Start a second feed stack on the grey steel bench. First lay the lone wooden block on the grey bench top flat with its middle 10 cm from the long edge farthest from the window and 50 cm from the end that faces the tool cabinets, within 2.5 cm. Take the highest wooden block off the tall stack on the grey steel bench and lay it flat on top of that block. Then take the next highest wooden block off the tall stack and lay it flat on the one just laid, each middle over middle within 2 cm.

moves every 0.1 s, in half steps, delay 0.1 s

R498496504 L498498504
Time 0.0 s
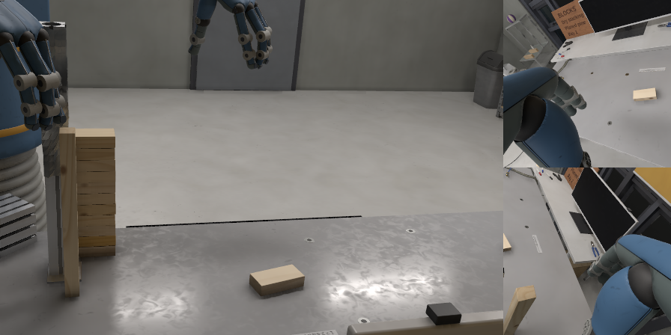C522 R403587521500600500586500449153t526483696i537667699m507668700r478668694e295461585 L490588657500600500414500551154t526517696i537333698m507332700r478331694e388459727

hold
L498504504
R500494504e509518496 L500510504e513522491
Re506524496 L500518504e513530491
Re504532500 L500524504e511538492
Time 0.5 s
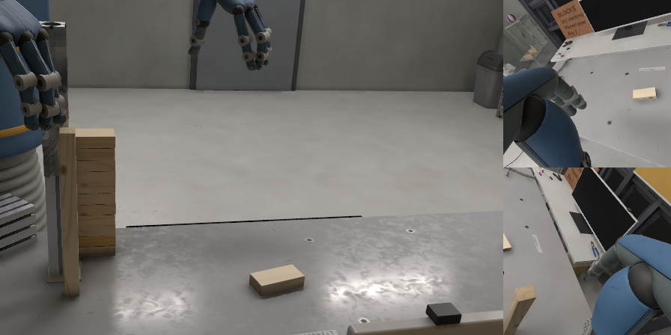C522 R403587521500600500586500449153t526483696i537667699m507668700r478668694e295462585 L490589657500600500414500551154t526517696i537333698m507332700r478331694e388459726

Re502532501 L498526504e511540492
R498494504e502536501 L498532504e510546489
Re499542502 L498538504e512550490
Re499544502 L498542504e512556490
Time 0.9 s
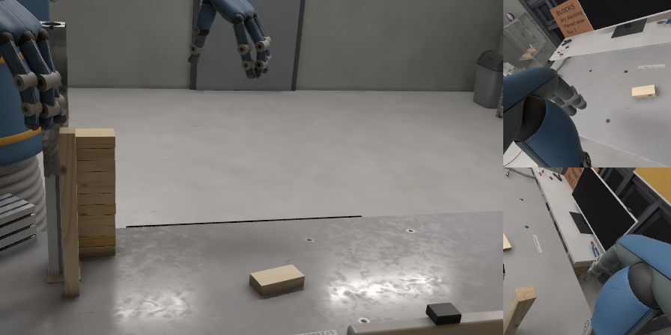C522 R403587521500600500586500449153t526483696i537667699m507668700r478668694e293466587 L490595657500600500414500551154t526517696i537333698m507332700r478331694e388465727

Re501548503 L498546504e512558490
Re501548503 L499548502e512560490
Re501550503 L500548504e512560490
Re501550503 L500548504e512560490
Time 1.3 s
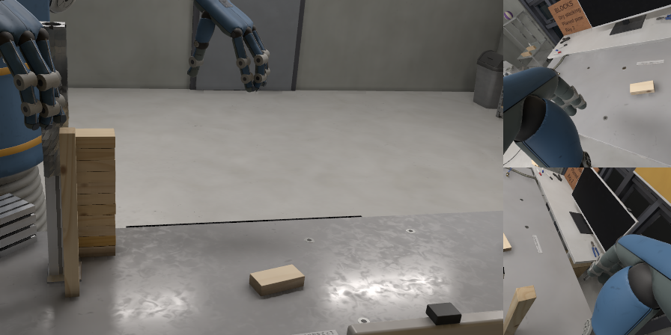C522 R403587521500600500586500449153t526483696i537667699m507668700r478668694e291473590 L490604657500600500414500551154t526517696i537333698m507332700r478331694e388473727

Re502550501 L500548504e512560490
Re502550501 L498548504e512558490
Re504550500 L499546502e512558490
Re504548500 L499542502e509556491
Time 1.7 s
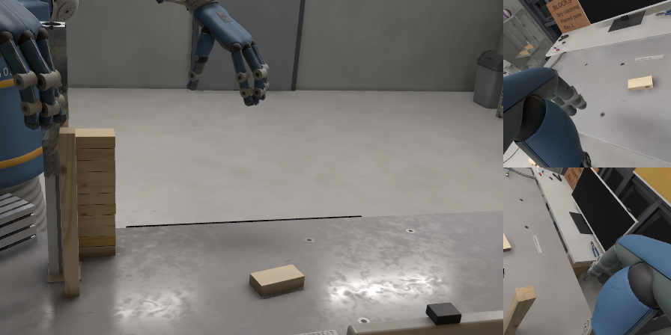C522 R403586521500600500586500449153t526483696i537667698m507668700r478668694e288480592 L490613657500600500414500551154t526517696i537333698m507332700r478331694e388482726

Re507544499 L499536502e509550491
Re508538497 L498530504e511544492
R500498504e511532497 L498524504e511536492
Re512528495 L498520504e511532492
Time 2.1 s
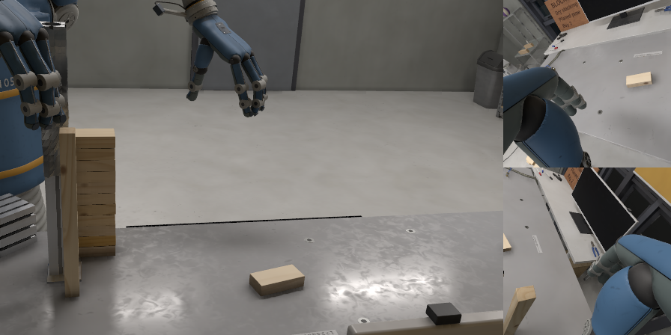C522 R403587521500600500586500449153t526483696i537667698m507668700r478668694e287487593 L490620657500600500414500551154t526517696i537333698m507332700r478331694e388490726

L498514504e512526490
L500508504e512518490
hold
hold
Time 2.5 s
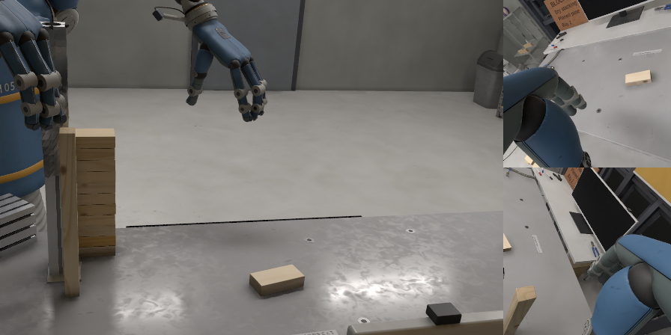C522 R404587521500600500586500449153t526483696i537667698m507668700r478668694e286490594 L490622657500600500414500551154t526517696i537333698m507332700r478331694e388494727

hold
Lt501500500i500499500
L499498502t523485504i503486494m500493499r500498500
Lt569441497i509465482m501474495r497484495
Lt590390470i517443461m502440478r493469487
Lt562367442i518448458m502434466r486445466
